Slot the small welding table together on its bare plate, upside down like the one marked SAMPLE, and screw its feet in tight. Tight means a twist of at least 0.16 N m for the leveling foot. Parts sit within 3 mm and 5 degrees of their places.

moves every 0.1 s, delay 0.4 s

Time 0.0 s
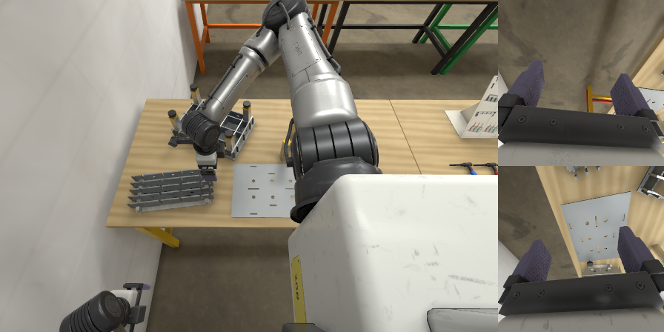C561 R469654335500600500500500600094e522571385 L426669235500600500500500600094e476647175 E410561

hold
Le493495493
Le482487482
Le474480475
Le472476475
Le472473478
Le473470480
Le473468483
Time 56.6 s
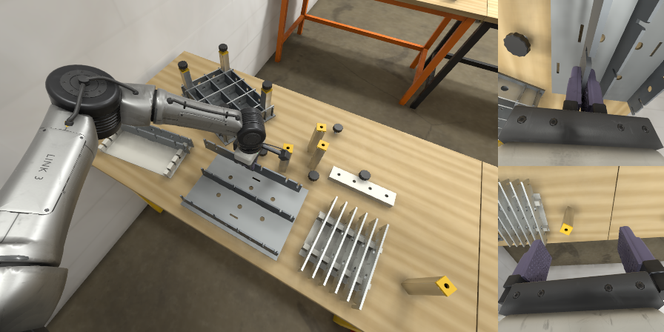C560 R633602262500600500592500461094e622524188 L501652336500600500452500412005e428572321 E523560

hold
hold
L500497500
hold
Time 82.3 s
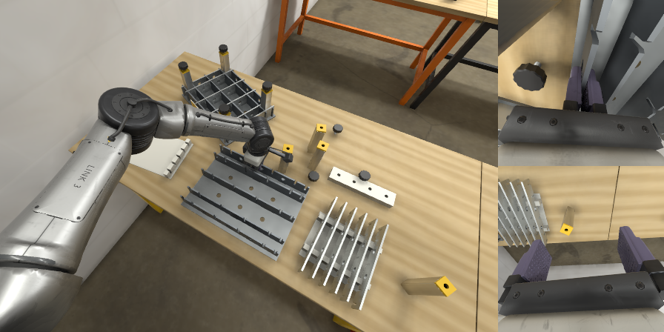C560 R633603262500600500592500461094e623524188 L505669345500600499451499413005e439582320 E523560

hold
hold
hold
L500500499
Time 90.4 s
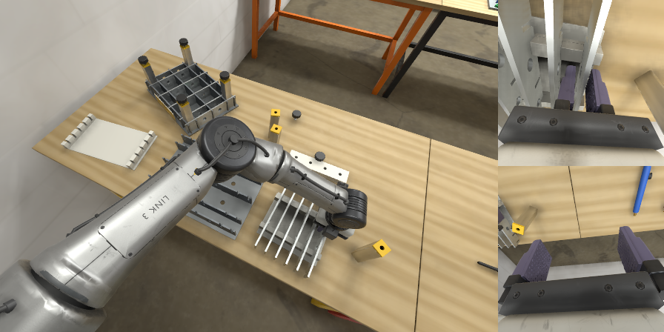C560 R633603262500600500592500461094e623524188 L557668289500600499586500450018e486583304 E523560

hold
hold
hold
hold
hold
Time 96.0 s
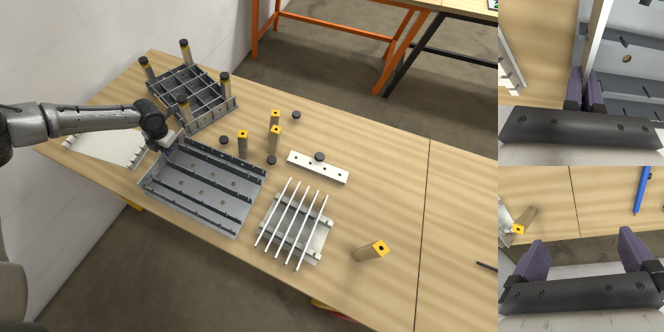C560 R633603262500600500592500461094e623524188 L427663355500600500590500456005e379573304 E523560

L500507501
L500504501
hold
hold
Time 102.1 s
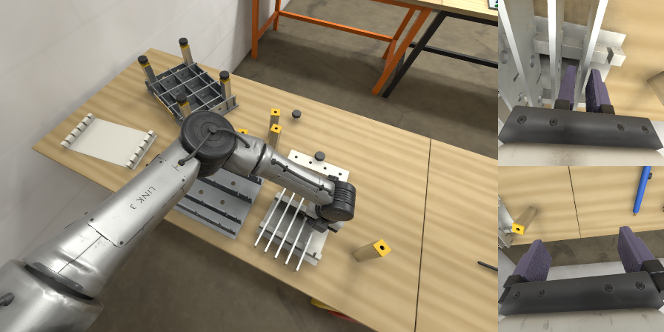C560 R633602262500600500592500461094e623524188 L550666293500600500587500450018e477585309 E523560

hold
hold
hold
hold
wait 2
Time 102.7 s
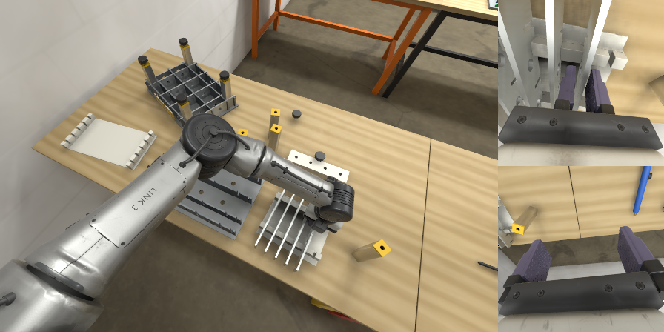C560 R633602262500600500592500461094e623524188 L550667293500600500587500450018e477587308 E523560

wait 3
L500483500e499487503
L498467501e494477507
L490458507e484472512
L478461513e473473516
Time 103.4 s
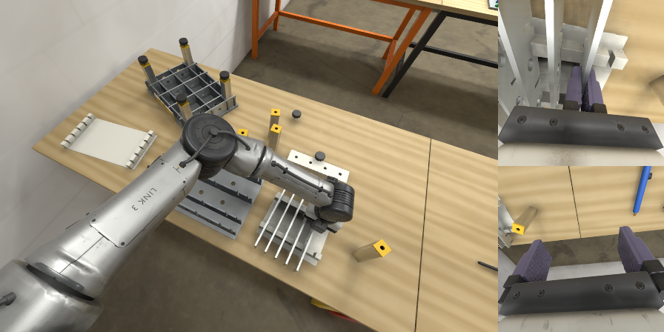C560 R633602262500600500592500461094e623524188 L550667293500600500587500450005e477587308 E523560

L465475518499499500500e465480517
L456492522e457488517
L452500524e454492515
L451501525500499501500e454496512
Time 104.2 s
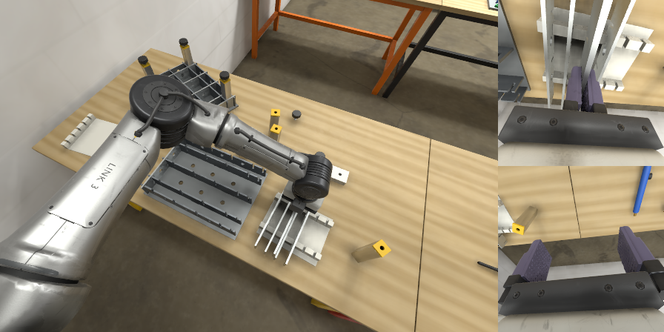C560 R633602262500600500592500461094e623524188 L530651303500600500587500451005e457573318 E523560

L452499525
L453501525500499501500
L452500524500498501500
L453501524e457497492
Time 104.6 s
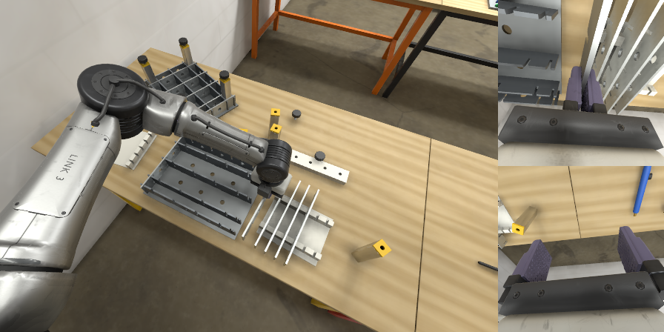C560 R633602262500600500592500461094e623524188 L510652314500600500588500452005e436571321 E523560

L453500524e461496490
L453499525500499500500e462498489
L452500525e463500487
L453500524499499500500e465499486
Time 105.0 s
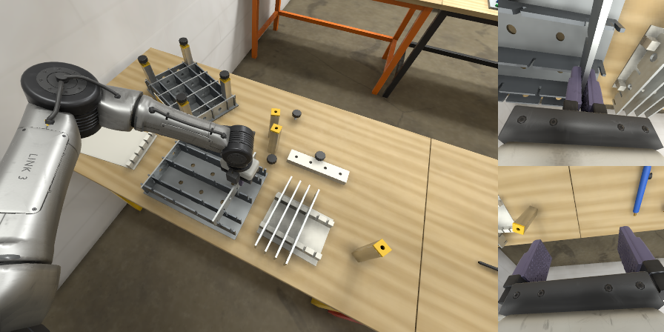C560 R633602262500600500592500461094e623524188 L489652324500600500588500453005e416569320 E523560

L453500525e468500486
L453500525500499500500e471499485
L452500524500498501500e473500486
L453500523e477502486
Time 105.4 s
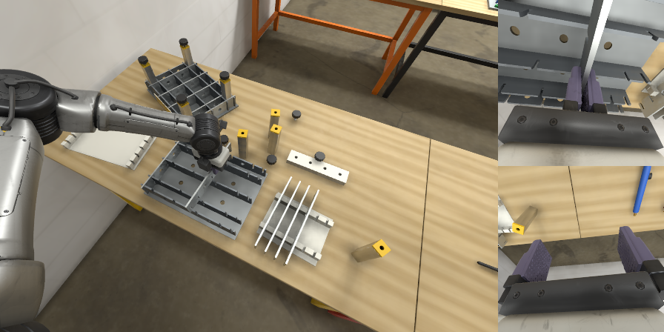C560 R633603262500600500592500461094e623524188 L469653334500600501589500454005e399569315 E523560

L462499520e482501489
L472499515e488500492
L485499508e494499496
hold
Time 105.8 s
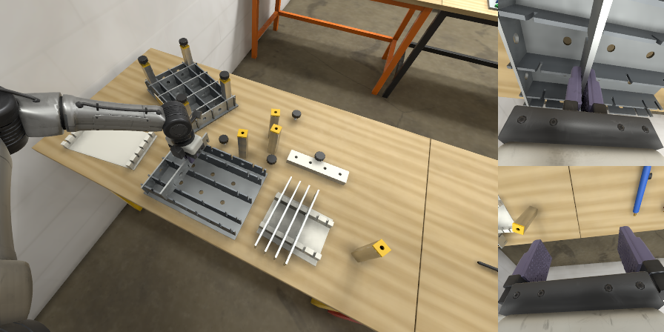C560 R633602262500600500592500461094e623524188 L448654345500600500589500455005e386569309 E523560

hold
hold
hold
hold
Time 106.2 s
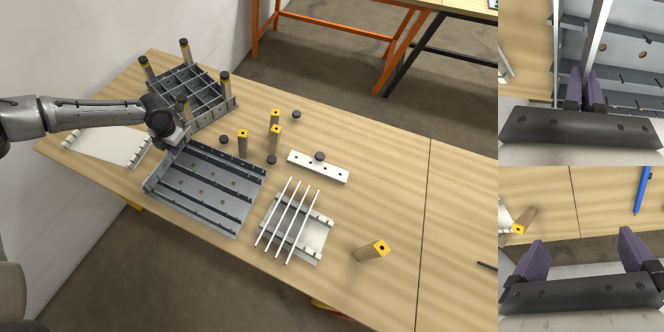C560 R633603262500600500592500461094e623524188 L436654351500600500590500456005e380570305 E523560

L500502501
L500506501
L499508500
L500509500500499500500
L500512500
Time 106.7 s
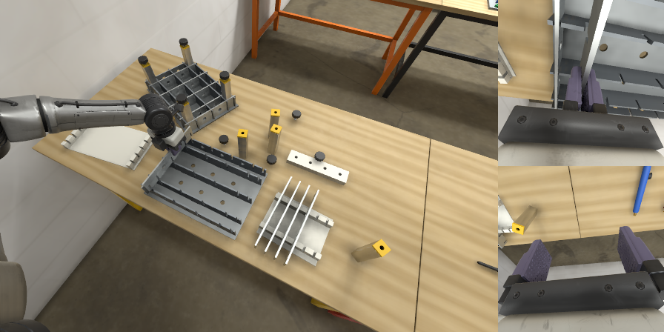C560 R633603262500600500592500461094e623524188 L436654351500600500590500456005e380570305 E523560

L500514500
L500513500
L500512501
L500512501
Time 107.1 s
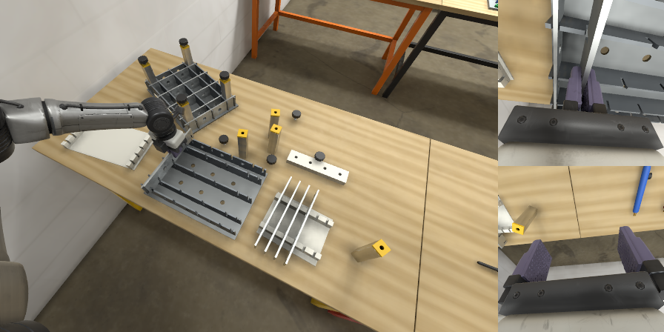C560 R633603262500600500592500461094e623524188 L436658351500600500590500456005e381571306 E523560

L500512500
L500511500
L500508500e506502504
L500504500
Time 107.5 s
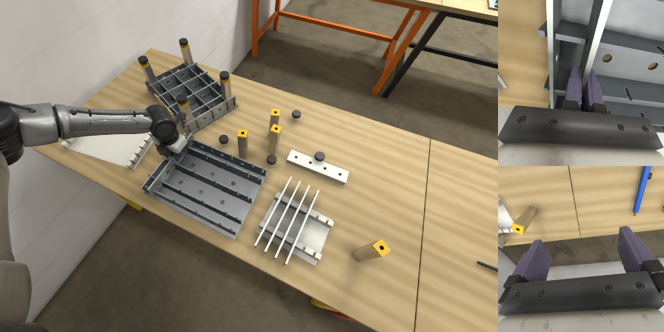C560 R633603262500600500592500461094e623524188 L435664351500600500590500456005e383574307 E523560

hold
hold
hold
L500502500500500500514
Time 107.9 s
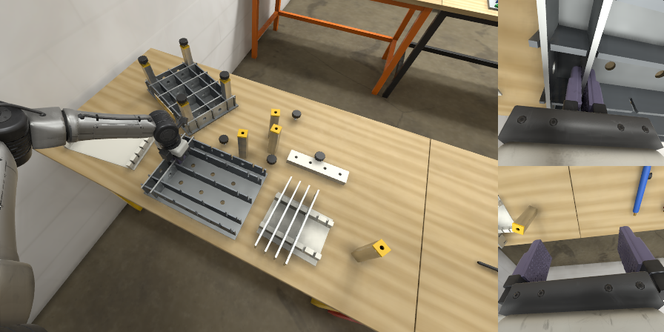C560 R633602262500600500592500461094e623524188 L436669351500600500590500456005e385576308 E523560

L500502500500500500513
hold
hold
hold
hold
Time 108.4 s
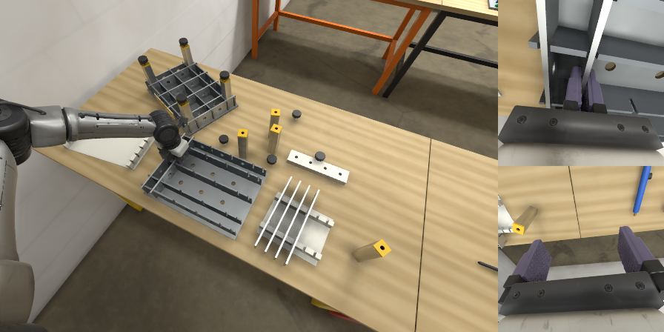C560 R633602262500600500592500461094e623524188 L436669351500600500590500456005e385576308 E523560

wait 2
L500484500
L502467499
L509460496
L519464491
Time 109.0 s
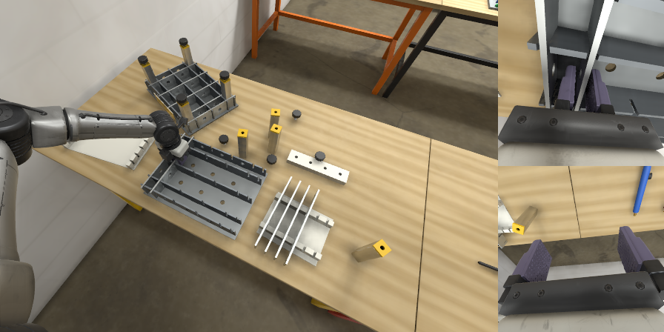C560 R633602262500600500592500461094e623524188 L435669351500600500590500456018e385576308 E523560

L533477484e509489506
L542492479499501500500e519494512
L546500476e526497514
L546501476500501500500e528500515
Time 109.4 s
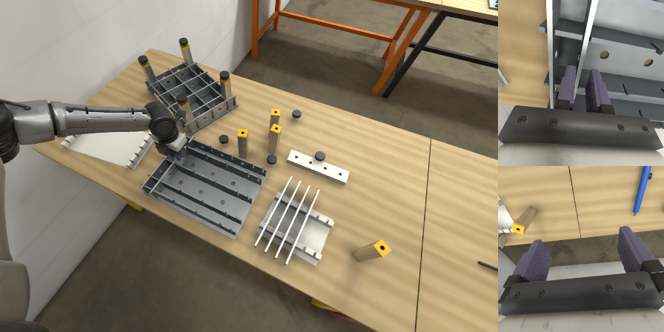C560 R633602262500600500592500461094e623524188 L437658351500600500590500456018e382572306 E523560

L546500476500501500500e532501515
L546500477e532501514
L546501477500501500500e535502514
L546500476e537501512
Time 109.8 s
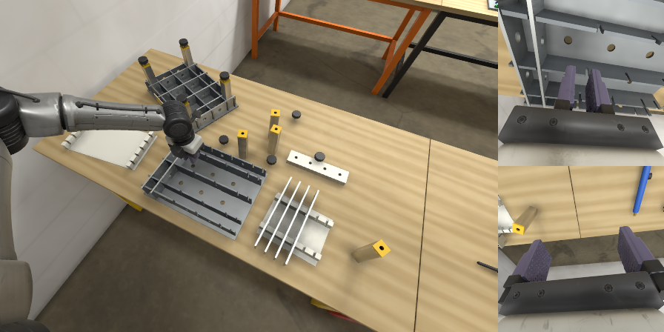C560 R633603262500600500592500461094e623524188 L453653343500600500590500456018e388569310 E523560

L547500477500501499500e539501511
L547499477e541501510
L546499477500501500500
L546500477500501500500
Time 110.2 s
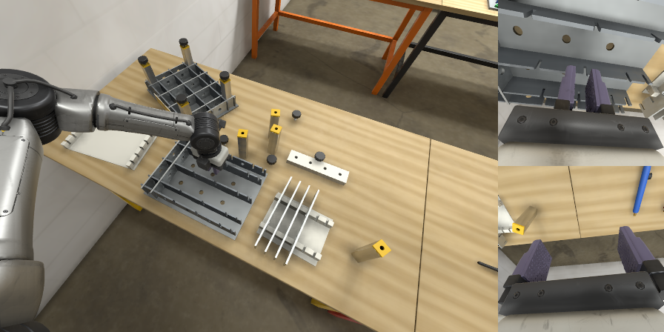C560 R633603262500600500592500461094e623524188 L473653332499600500589501455018e403569316 E523560

L546501477
L546500476500501500500e545503501
L546500477e545502499
Re500500500 L546500477500501499500e545504496
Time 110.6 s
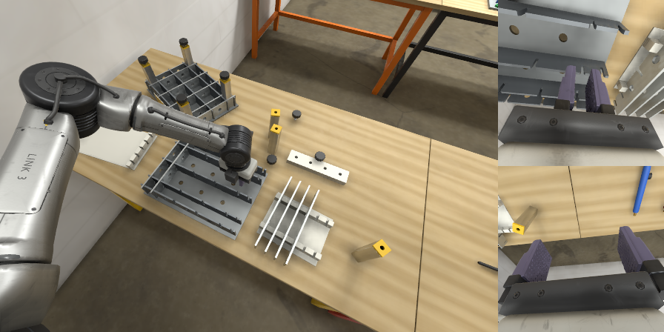C560 R633602262500600500592500461094e623524188 L493653322500600500589500454018e420570321 E523560

L545499476e543506494
L546499477500501500500e545504491
L546502477e546508488
L545499477500501500500e544507486
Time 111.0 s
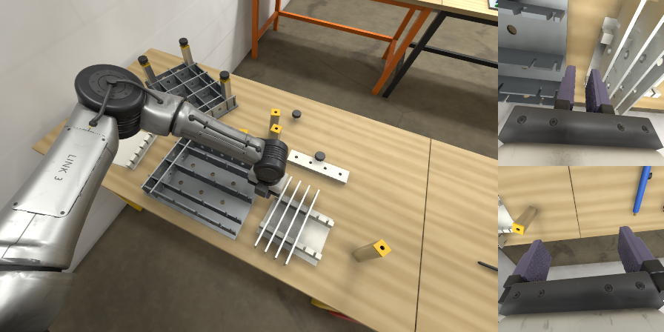C560 R633601262500600500592500461094e622523188 L513652312500600500588501453018e440571321 E523560

L537500481e535506487
L527500486500501499500e524504490
L514500493e514501494
L504500498e505500498
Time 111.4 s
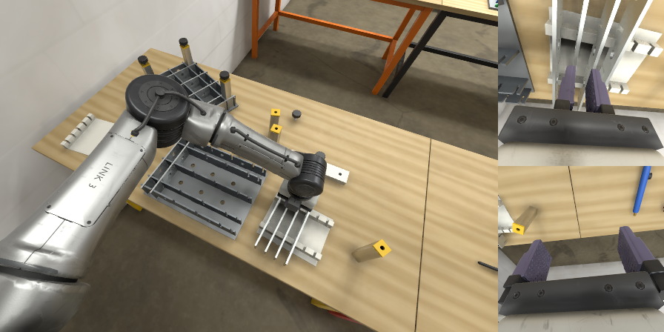C560 R633602262500600500592500461094e623524188 L533653302500600500587500452018e460574317 E523560

hold
hold
hold
hold
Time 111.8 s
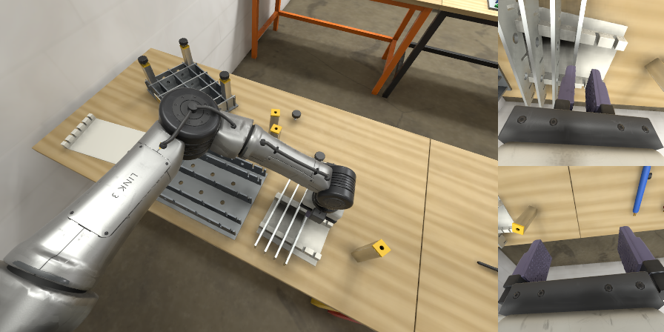C560 R633603262500600500592500461094e623524188 L545653296500600500587500450018e471576313 E523560

L495511503
L491523505
L492527504
L497523501
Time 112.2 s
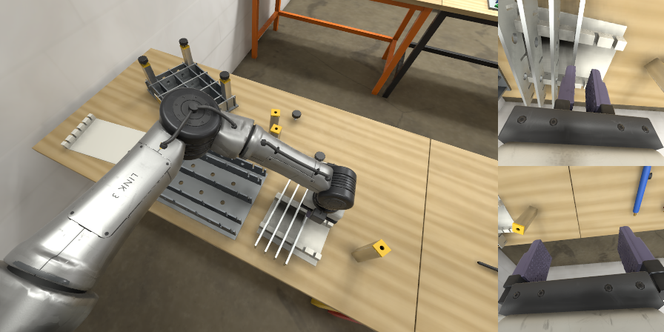C560 R633603262500600500592500461094e623524188 L545653296500600500587500450018e471576313 E523560

L500518500
L500514499
L500510500
L500507500
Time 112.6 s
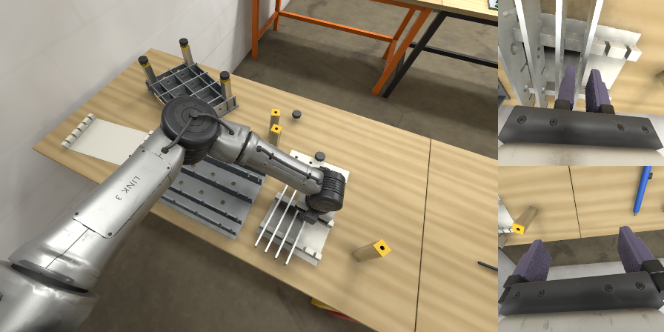C560 R633603262500600500592500461094e623524188 L543662298500600500587500451018e470581313 E523560

hold
hold
L500500500500500500482
hold
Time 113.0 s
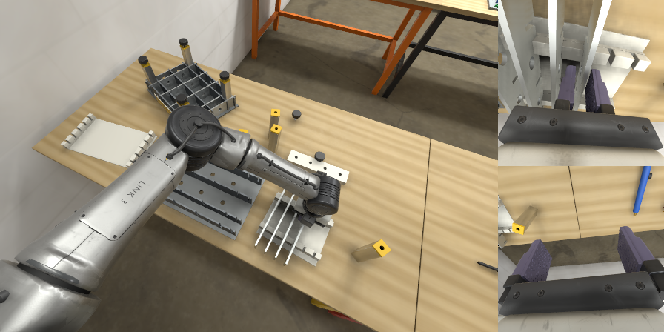C560 R633603262500600500592500461094e623524188 L543667297500600500587500450018e470585312 E523560

hold
hold
hold
hold
hold
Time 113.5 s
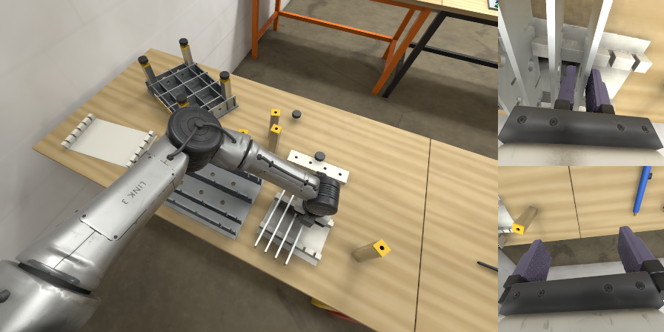C560 R633603262500600500592500461094e623524188 L543668297500600500587500450015e470586312 E523560

hold
L500484500e499486503
L499468501
L493457506
L483457510
L469472516
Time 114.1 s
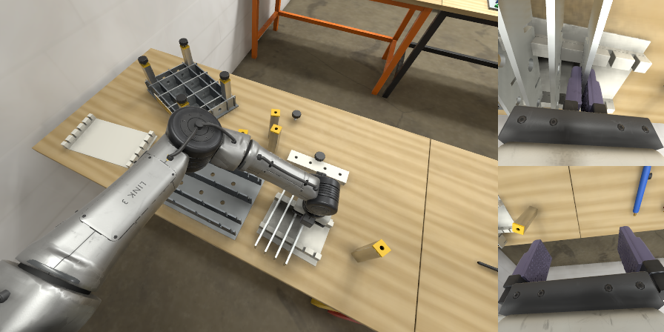C560 R633603262500600500592500461094e623524188 L543668297500600500587500450005e470586312 E523560

L459488520499499501500e459486513
L454498523499498501500e458490511
L455500524
L455501523500499500500
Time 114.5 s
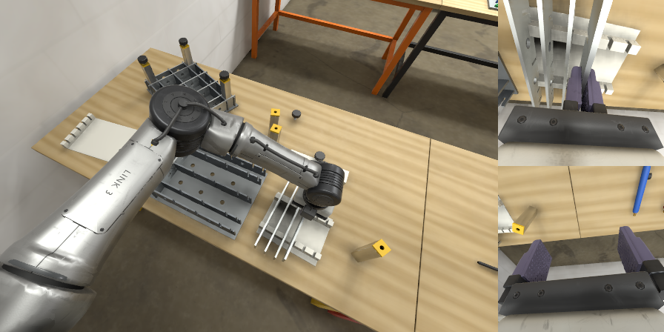C560 R633602262500600500592500461094e622524188 L539652299501600500587500450005e465575316 E523560

L455501523500499500500
L454501523e457495502
L454502523500499501500e457494500
L455501524e457497497
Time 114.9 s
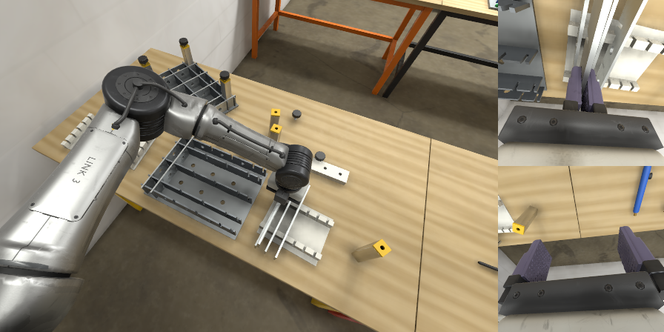C560 R633602262500600500592500461094e623524188 L521650309500600500588500452005e447571320 E523560

L455501523499498500500e458500496
L455502523e459499494
L454502523e460499492
L455501523500499501500e462499490
